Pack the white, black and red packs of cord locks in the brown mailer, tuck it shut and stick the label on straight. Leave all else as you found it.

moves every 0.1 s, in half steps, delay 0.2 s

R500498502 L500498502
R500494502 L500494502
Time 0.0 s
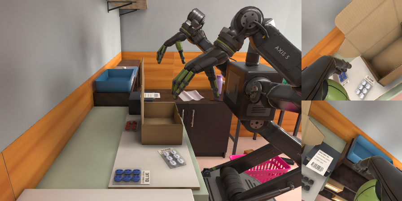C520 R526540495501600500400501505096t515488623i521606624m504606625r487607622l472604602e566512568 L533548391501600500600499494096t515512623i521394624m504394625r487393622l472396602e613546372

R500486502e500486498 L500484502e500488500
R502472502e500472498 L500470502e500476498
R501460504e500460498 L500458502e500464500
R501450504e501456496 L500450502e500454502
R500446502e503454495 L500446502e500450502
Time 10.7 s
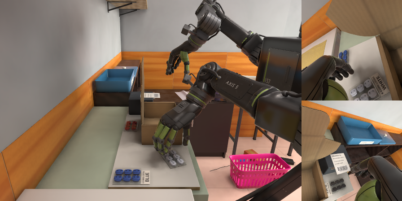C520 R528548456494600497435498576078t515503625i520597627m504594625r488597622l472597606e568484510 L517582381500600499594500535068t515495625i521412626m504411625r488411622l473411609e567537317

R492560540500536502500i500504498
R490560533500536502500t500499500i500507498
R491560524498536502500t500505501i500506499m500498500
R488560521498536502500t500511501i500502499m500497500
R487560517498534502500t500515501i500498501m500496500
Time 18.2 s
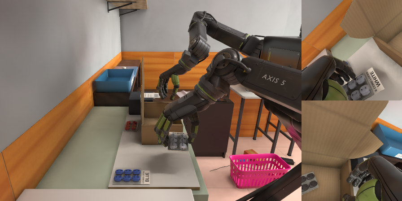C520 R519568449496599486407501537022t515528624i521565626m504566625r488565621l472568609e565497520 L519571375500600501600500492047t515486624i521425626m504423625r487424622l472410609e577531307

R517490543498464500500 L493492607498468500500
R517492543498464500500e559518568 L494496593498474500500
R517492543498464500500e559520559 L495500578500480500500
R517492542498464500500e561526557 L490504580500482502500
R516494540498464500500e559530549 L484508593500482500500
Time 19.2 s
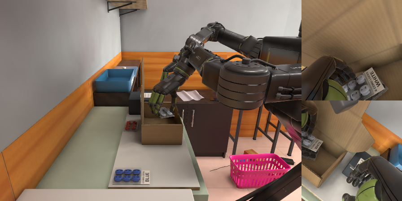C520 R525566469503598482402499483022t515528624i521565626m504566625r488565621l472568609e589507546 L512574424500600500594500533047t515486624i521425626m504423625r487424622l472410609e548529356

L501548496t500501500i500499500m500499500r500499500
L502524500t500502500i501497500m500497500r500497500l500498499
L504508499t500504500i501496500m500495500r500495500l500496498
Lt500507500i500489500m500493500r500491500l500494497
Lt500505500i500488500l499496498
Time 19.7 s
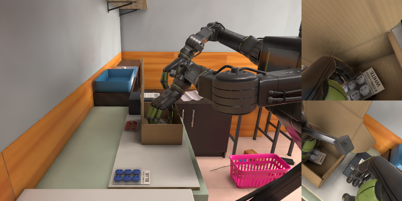C520 R525566468503598483402500482022t515528624i521565626m504566625r488565621l472568609e589507546 L511588427500600500594500534050t515488624i521423626m504422625r488422622l473410609e548536359

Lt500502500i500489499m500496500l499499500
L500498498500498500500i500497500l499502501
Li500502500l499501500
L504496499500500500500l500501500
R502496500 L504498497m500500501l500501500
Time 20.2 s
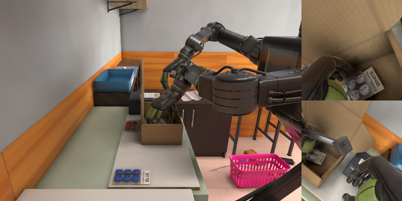C520 R525566468503598483402500483022t515528624i521565626m504566625r488565621l472568609e589507546 L511588427500600500594500535066t515493624i521410625m504414625r487414622l472410609e548536360

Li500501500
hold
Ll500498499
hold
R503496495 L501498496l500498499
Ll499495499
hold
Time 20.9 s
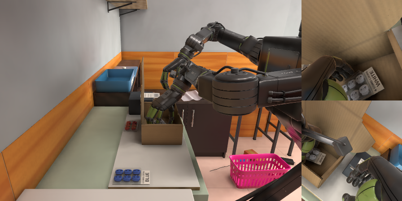C520 R525565469503598483402500483022t515528624i521565626m504566625r488565621l472568609e589507546 L511589427500600500594500535064t515493624i521413625m504414626r487414622l474416611e548536359

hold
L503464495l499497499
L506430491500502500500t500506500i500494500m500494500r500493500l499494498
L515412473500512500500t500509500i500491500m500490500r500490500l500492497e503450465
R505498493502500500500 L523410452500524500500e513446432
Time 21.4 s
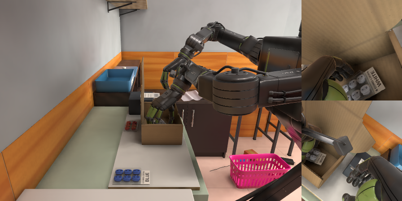C520 R525565468503598483402500483022t515528624i521565626m504566625r488565621l472568609e589507546 L511586427500600500594500535064t515493624i521413625m504414626r487414622l473412610e548535359

R505502464506504501500 L528414435498532502500l500496498
R505508434510510500500 L530422429498536500500
R505512415512512500500 L530428425498538500500
R505512413511512502500e421464410 L525434423498538500500
R504510420511510502500 L518448427498538500500
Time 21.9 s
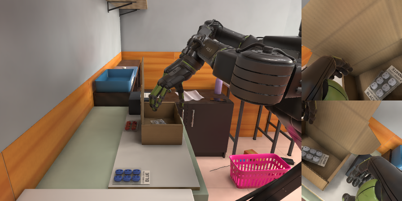C520 R526567459502599487401501487022t515528624i521565626m504566625r488565621l472568609e577501536 L517562412499600499600502509082t515502624i521404625m504404626r487404622l473406607e554521335

R505508425511510502500 L506462429498538500500
R507508431509508502500 L494478430498538500500e560504423
R504512438508508500500 L486490429498540500500
R504528448508508500500 L476502429498538502500
R504546460506506501500t500505500i500493499m500495500r500496500l500494500 L468514431498538502500
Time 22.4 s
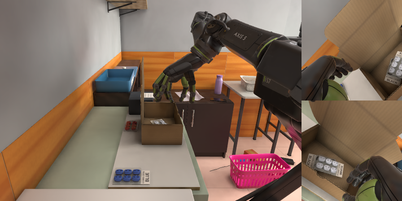C520 R527570441501600496400500495022t515528624i521565626m504566625r488565621l472568609e563495516 L519552394497600498597502477083t515502624i521404625m504404626r487404622l473407608e566520317

R502550479 L462524432498538500500
R501544496t500505500i500494500m500495500r500496500l501494500 L456530435498538502500
R503524504t500504500i500496500m500495500r500496500l501494500 L453538438496538503500
Rt500504500i500495500m500495500r500496500l500494500 L452542442496536503500
Rt500504500i500495500m500495500r500495500l500494500 L450542447496536503500
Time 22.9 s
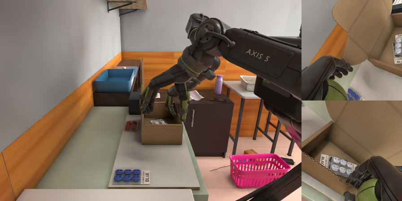C520 R527581431500600500400500500012t515533624i521558625m504561625r488562621l472562609e555500502 L509556375495600498583503444083t515502624i521404625m504404626r487404622l473407608e579527305

R502498502t500504500i500498500m500495500r500495500l500495500 L450542453496538503500
Rt500504500i500500499m500495500r500495500 L452542465496540503500
Rt500505500m500496500r500495500 L456540476496540503500
Rt500505498i500496499m500498499r500493500l500496500 L460536492496538503500
Rt501513495i500492498m500496497r500498499 L465532507498538502500e456508544
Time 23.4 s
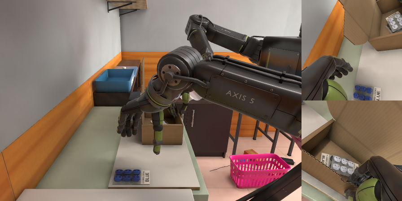C520 R527582432500600500400500500001t515538625i521555625m504554626r488554622l472554610e554500502 L495568362493600498559502419083t515502624i521404625m504404626r487404622l473407608e576533307

Rt502521491i499488496m501494496r501496498l501498499 L471528530496538503500e453506550
Rt502523490i499489496r501496498l501498499 L475522550496538503500
Rt502523490i499489496r501497499 L481520569496540503500
Rl500499500 L486516580496538503500
L488516582496534503500
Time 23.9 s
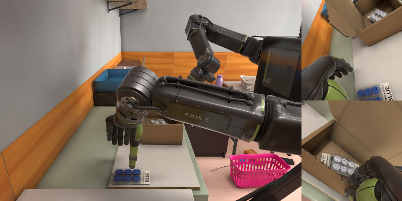C520 R528582432500600500400500499000t515539624i521552625m504552625r487552622l472551609e555500502 L486578366491600499526502404083t515502624i521404625m504404626r487404622l473407608e564537320

Rl501498499 L490512571498530502500
L496506542498518502500
L501500514
L502498502500500500500
hold
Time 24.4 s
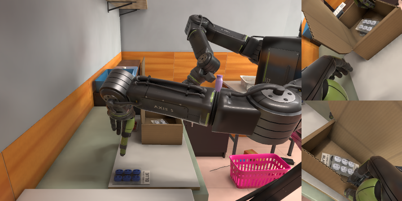C520 R527582432500600500400500499000t516539624i521552625m505552625r488552622l472551609e554500502 L482582384489599500498500400083t515502624i521404625m504404626r487404622l473407608e554538336

L502496502
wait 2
R501500504
L503496504
R501500504
R501500504
hold
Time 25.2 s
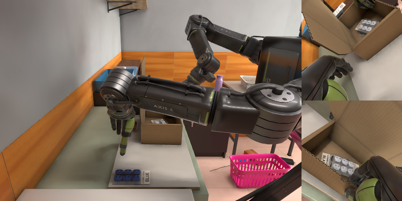C520 R527582432500600500400500499000t516539624i521552625m505552625r488552622l472551609e555500502 L482582384490599500498500400083t515502624i521404625m504404626r487404622l473407608e554538337

hold
R509500513500490500500 L502498528500502500500
R517500523500478500500i499488494m500496498r500497498l502499500e515494536 L503498555
R522500528500474500500 L505498575498502500500
R524498528500472500500r500498499l499500500 L504498581e482494542
R524498526500472500500 L504498581500502500500e485494546
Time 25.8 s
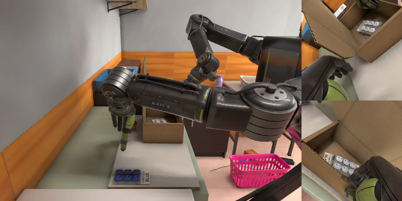C520 R530582435500600500401500487000t516540624i522553625m505552625r488550621l474550609e557499509 L483582394490599500496500400083t515502624i521404625m504404626r487404622l473407608e552538341

R521498524500472500500 L504498579e484496550
R519498523500472500500 L504498579500502502500
R519498523500472500500 L504498579500502502500
R519498523500472500500t501521491i497485494l501499500 L504498579500504500500
R519498523500472500500 L503498577
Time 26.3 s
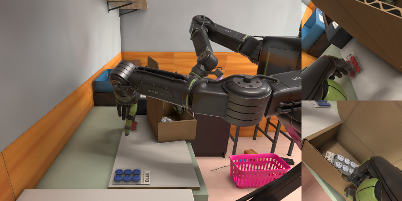C520 R535582442500600500408500462000t517540624i523554625m505552625r488550621l472550609e564500521 L483582415489599500495500400083t515502624i521404625m504404626r487404622l473407608e548537354

R518500521500472500500e529512541 L504498571
R518500519500474500500e527522542 L504498560500502502500
R513498512e516520527 L503498536
R505498503500496498500
hold
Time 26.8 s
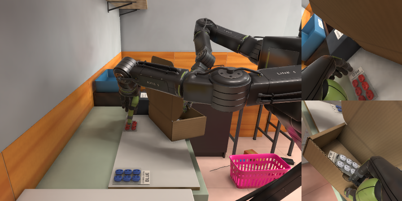C520 R539582448500600500418499442000t516541624i520554626m505552625r488549621l473549609e571504532 L484582433490599500492499400083t515502624i521404625m504404626r487404622l473407608e547536369

R501498496502500500500t501520491i500484493m500497499
hold
hold
hold
hold
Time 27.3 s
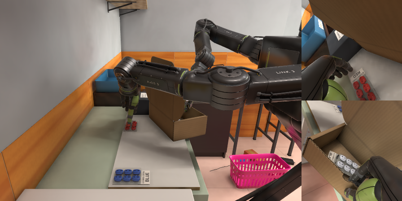C520 R539582447500600500418500442000t516540624i519554625m504552625r488549620l473549609e571503532 L483582432489599500492500400083t515502624i521404625m504404626r487404622l473407608e547536369

L504498497
R503500495 L503498495
L503498495
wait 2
Rt500520492m500499500 L503522504502488500500
Rt500519493i501486494 L502544508502478500500t500495500i500505500m500504500r500505500l499506502
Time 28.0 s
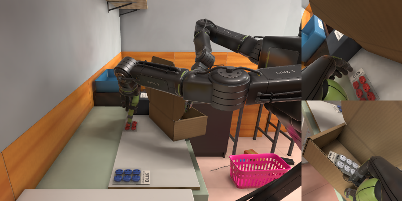C520 R539582447500600500418500442000t516540624i519553625m504552625r488549620l473549609e571504531 L483582432489599500492500400083t515502624i521404625m504404626r487404622l473407608e547536369

Rt500518493 L503548504502482500500
Rt500518493 L502538500t500495500i500505500m500504500r500505500l499505501
Rt499517493i498487495 L502524498t500496500i500505500m500505500r500505500l500500499
Ri497488495 Lt500499500i500505500m500505500r500505500
L502510498t501500500i500506500m500505500r500505500l499497498
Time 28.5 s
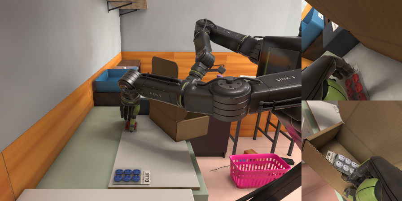C520 R539582447500600500418500442000t516539624i523553625m504552626r488549620l473549609e571504531 L483592434490599501504501400073t515497624i521410625m504408626r488409622l473417611e548542366

Rm500499500 Lm500505500r500505500l499497498
Rt499516494 Lt500499500i500506500m500505499r500505500l499497498
Li500507500m500505499r500505500l499492498
Lm500500499r500499500
L503506493m500499500r500499500
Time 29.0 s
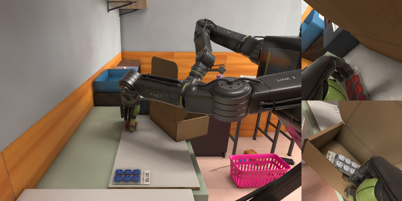C520 R539582447500600500418500442000t516540624i520553626m504552626r488549621l473549609e571504531 L483592434490599502504502400070t515500624i521412625m504416625r487417622l473416611e548542367

L503490493i500507500
L503472487i500507501e494480491
L503458467i500501500e497472466
R500500498 L506456438498500500500t501491501i500503500m500502500r500501500
R491500487500512500500 L506466411t501484501i500507500m500504500r500502500
